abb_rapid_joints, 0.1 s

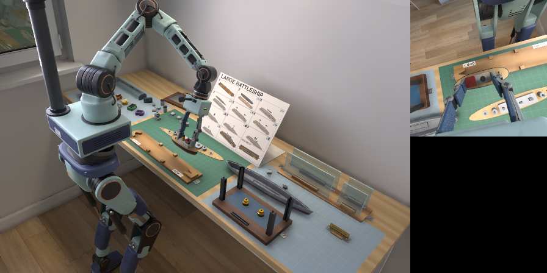R joints -21 57 -68 119 43 61 108, 286 -218 130, -37 -1 -93, 0 100 -1, 65. Torso joints 408. Base. Camera -513 -1118 936, 59 59 -55, 72 -69 4
MoveAbsJ [-21.3,56.7,-68.0,119.4,42.6,60.9,108.1], vmax, fine, tool0;
g_MoveTo 65.3;
Set_torso [408.3];
Set_base [0.0,0.0,0.0];

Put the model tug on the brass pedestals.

MoveAbsJ [-21.2,56.7,-67.9,119.4,42.6,60.9,107.9], vmax, fine, tool0;
g_MoveTo 61.0;
Set_base [0.0,-3.8,0.0];
